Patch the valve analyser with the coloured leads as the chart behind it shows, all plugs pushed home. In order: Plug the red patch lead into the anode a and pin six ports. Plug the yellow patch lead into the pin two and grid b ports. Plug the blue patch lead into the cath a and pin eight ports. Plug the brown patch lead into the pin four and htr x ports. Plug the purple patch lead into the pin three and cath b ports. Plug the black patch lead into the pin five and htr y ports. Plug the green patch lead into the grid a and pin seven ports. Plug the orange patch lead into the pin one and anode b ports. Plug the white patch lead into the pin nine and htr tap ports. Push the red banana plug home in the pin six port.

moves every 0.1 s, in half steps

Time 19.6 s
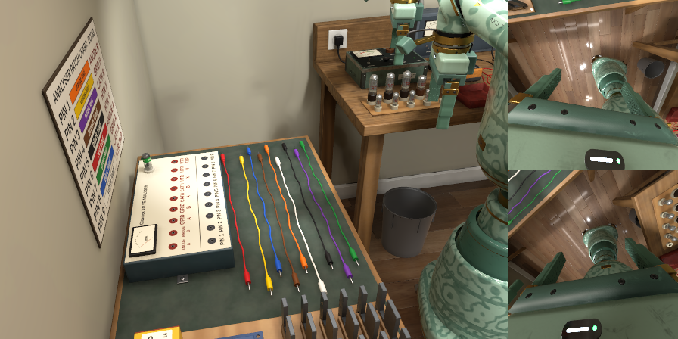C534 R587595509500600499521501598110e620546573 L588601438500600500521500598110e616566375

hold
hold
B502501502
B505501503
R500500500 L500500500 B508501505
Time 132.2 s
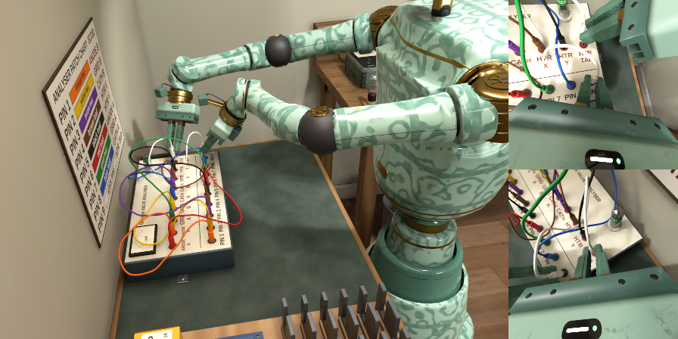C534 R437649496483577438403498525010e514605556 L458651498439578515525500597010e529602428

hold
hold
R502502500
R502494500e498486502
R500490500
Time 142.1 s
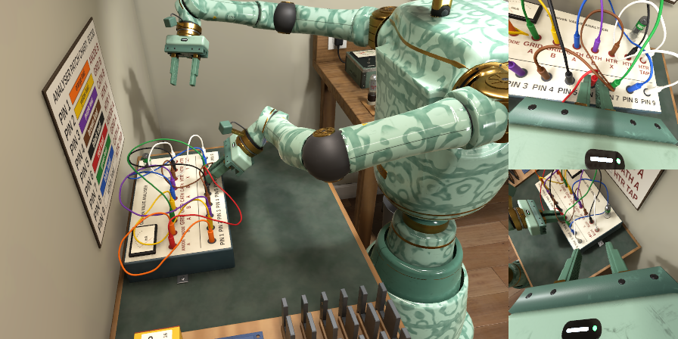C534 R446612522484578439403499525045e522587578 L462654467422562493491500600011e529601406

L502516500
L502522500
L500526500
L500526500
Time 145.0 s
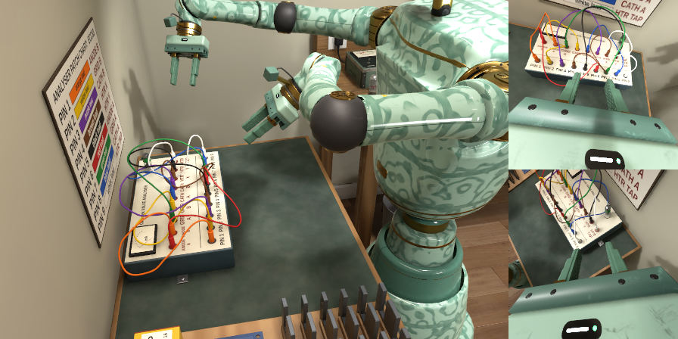C534 R446612522484578439403499525045e522587578 L490620462421561494492500600046e531578395

L509482495
hold
hold
hold
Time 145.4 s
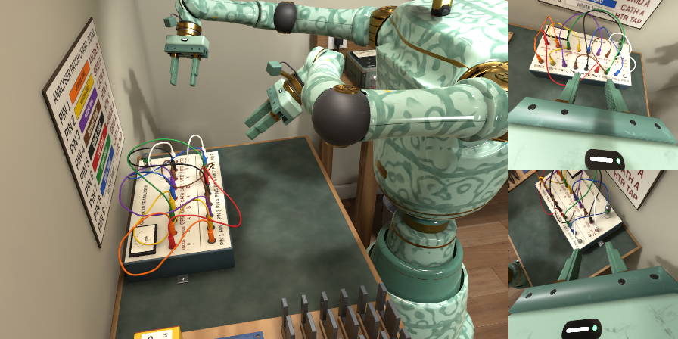C534 R446612522484578439403499525045e522587578 L491618462421562493491500600046e531576395

hold
hold
hold
hold
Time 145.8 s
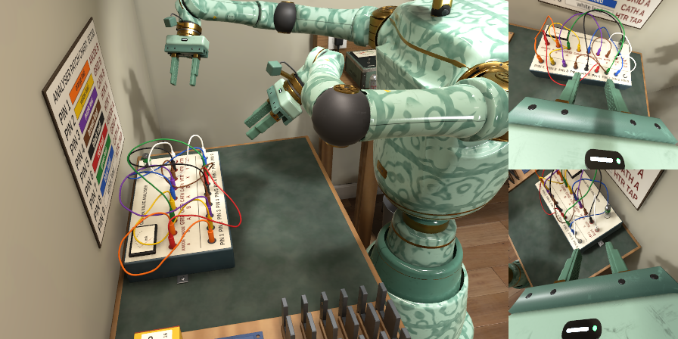C534 R446612522484578439403499525045e522587578 L491618462421562493491500600046e531576395

hold
hold
hold
hold
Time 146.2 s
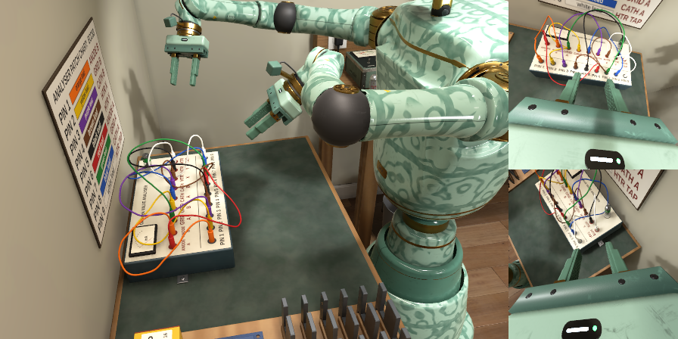C534 R446612522484578439403499525045e522587578 L491618462421562493491500600046e531576395

done
